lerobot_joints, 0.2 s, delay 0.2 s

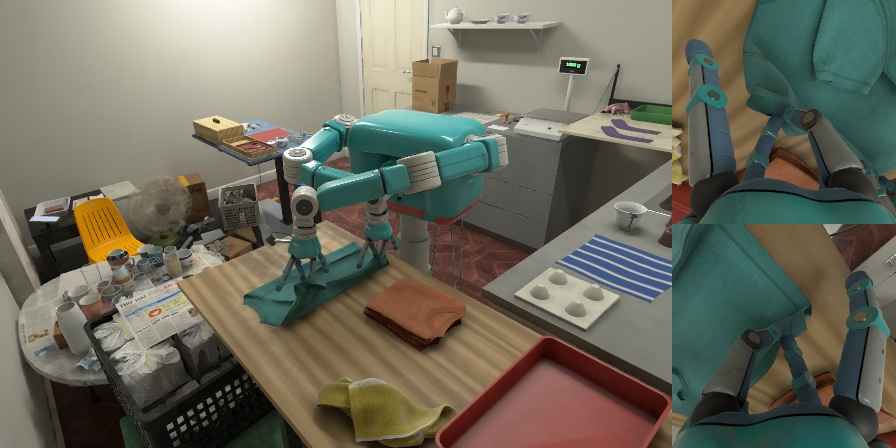R joints 89 10 -81 95 85 -83 23, 317 72 48, 0 -1 -100, 18 98 -1, 0, tips 0 -10 126, 76 0 122, 0 3 126, -79 0 120. L joints 100 17 -96 46 -72 73 -50, 599 40 113, 13 -2 -99, -11 -99 0, 0, tips 0 4 125, 83 0 119, 0 -8 124, -75 0 122. Torso joints 473. Base. Camera 1218 755 760, -64 -61 -46, -66 75 -7
{"right_j1.pos": 88.7, "right_j2.pos": 9.7, "right_j3.pos": -81.1, "right_j4.pos": 95.0, "right_j5.pos": 85.0, "right_j6.pos": -83.1, "right_j7.pos": 22.8, "right_grip.pos": 0, "right_thumb_x.pos": 0.0, "right_thumb_y.pos": -9.8, "right_thumb_z.pos": 125.9, "right_index_x.pos": 75.8, "right_index_y.pos": 0.0, "right_index_z.pos": 121.8, "right_middle_x.pos": 0.0, "right_middle_y.pos": 3.1, "right_middle_z.pos": 126.3, "right_ring_x.pos": -79.1, "right_ring_y.pos": 0.0, "right_ring_z.pos": 120.3, "left_j1.pos": 99.9, "left_j2.pos": 16.6, "left_j3.pos": -95.9, "left_j4.pos": 46.1, "left_j5.pos": -72.3, "left_j6.pos": 73.4, "left_j7.pos": -49.6, "left_grip.pos": 0, "left_thumb_x.pos": 0.0, "left_thumb_y.pos": 4.3, "left_thumb_z.pos": 124.6, "left_index_x.pos": 83.2, "left_index_y.pos": 0.0, "left_index_z.pos": 118.7, "left_middle_x.pos": 0.0, "left_middle_y.pos": -7.9, "left_middle_z.pos": 124.4, "left_ring_x.pos": -75.3, "left_ring_y.pos": 0.0, "left_ring_z.pos": 122.0, "t1.pos": 472.9, "forward.pos": 0.0, "left.pos": 0.0, "turn_left.pos": 0.0}

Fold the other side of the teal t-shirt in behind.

{"right_j1.pos": 88.7, "right_j2.pos": 9.2, "right_j3.pos": -81.1, "right_j4.pos": 94.7, "right_j5.pos": 85.0, "right_j6.pos": -83.1, "right_j7.pos": 22.8, "right_grip.pos": 0, "right_thumb_x.pos": 0.0, "right_thumb_y.pos": 24.2, "right_thumb_z.pos": 99.4, "right_index_x.pos": 75.7, "right_index_y.pos": 0.0, "right_index_z.pos": 121.8, "right_middle_x.pos": 0.0, "right_middle_y.pos": -40.2, "right_middle_z.pos": 84.2, "right_ring_x.pos": -75.8, "right_ring_y.pos": 0.0, "right_ring_z.pos": 121.5, "left_j1.pos": 99.9, "left_j2.pos": 17.6, "left_j3.pos": -96.0, "left_j4.pos": 47.7, "left_j5.pos": -72.5, "left_j6.pos": 73.1, "left_j7.pos": -49.1, "left_grip.pos": 0, "left_thumb_x.pos": 0.0, "left_thumb_y.pos": -27.5, "left_thumb_z.pos": 98.6, "left_index_x.pos": 85.2, "left_index_y.pos": 0.0, "left_index_z.pos": 118.1, "left_middle_x.pos": 0.0, "left_middle_y.pos": 32.8, "left_middle_z.pos": 85.3, "left_ring_x.pos": -75.3, "left_ring_y.pos": 0.0, "left_ring_z.pos": 121.4, "t1.pos": 472.9, "forward.pos": 1.4, "left.pos": 0.1, "turn_left.pos": -0.1}
